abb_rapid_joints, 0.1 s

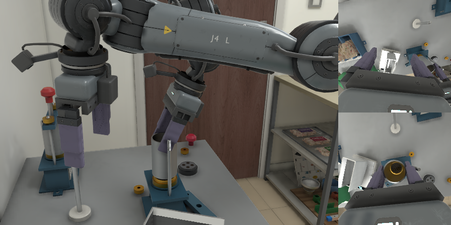R joints 74 14 -107 96 -65 -43 -12, 468 -26 186, 43 0 -90, 0 -100 0, 56. L joints 39 -7 -17 67 40 -106 135, 618 120 268, 4 -9 -99, -40 -91 7, 94. Torso joints 558. Camera 588 614 496, -19 -92 -35, -98 21 -1
T_ROB_R: MoveAbsJ [73.9,14.2,-107.1,96.1,-65.5,-42.6,-11.7], vmax, fine, tool0;
T_ROB_R: g_MoveTo 56.2;
T_ROB_L: MoveAbsJ [38.8,-6.7,-16.8,66.8,39.9,-105.5,135.5], vmax, fine, tool0;
T_ROB_L: g_MoveTo 94.0;
Set_torso [558.0];

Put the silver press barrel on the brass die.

T_ROB_R: MoveAbsJ [73.7,14.2,-107.2,95.8,-65.1,-42.7,-12.0], vmax, fine, tool0;
T_ROB_R: g_MoveTo 46.2;
